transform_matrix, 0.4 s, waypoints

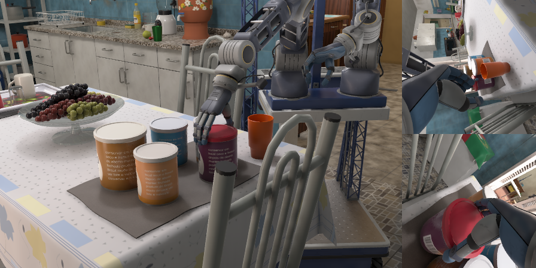R 814 -438 114, 1 0 -100, 77 -64 0, 81, tips 14 -16 100, 18 97 99, 4 93 103, -11 92 101. L 654 -154 209, 60 -29 -74, 29 95 -13, 28, tips 12 -19 104, 17 -59 105, 3 -60 105, -10 -60 102. Camera 1828 -471 493, -94 -1 -35, 0 100 -3
right matrix: 0.637 0.771 0.008 0.814 0.771 -0.637 0.005 -0.438 0.009 0.003 -1.000 0.114; gripper: 0.081; thumb: 0.014 -0.016 0.100; index: 0.018 0.097 0.099; middle: 0.004 0.093 0.103; ring: -0.011 0.092 0.101
left matrix: -0.743 0.295 0.601 0.654 0.140 0.946 -0.291 -0.154 -0.654 -0.132 -0.745 0.209; gripper: 0.028; thumb: 0.012 -0.019 0.104; index: 0.017 -0.059 0.105; middle: 0.003 -0.060 0.105; ring: -0.010 -0.060 0.102

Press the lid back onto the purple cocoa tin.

right matrix: 0.639 0.769 0.000 0.812 0.769 -0.639 0.005 -0.437 0.004 -0.003 -1.000 0.109; thumb: 0.014 -0.020 0.098; index: 0.018 0.102 0.095; middle: 0.004 0.097 0.101; ring: -0.011 0.097 0.098
left matrix: -0.743 0.295 0.601 0.655 0.141 0.947 -0.290 -0.154 -0.654 -0.131 -0.745 0.209; thumb: 0.013 -0.019 0.105
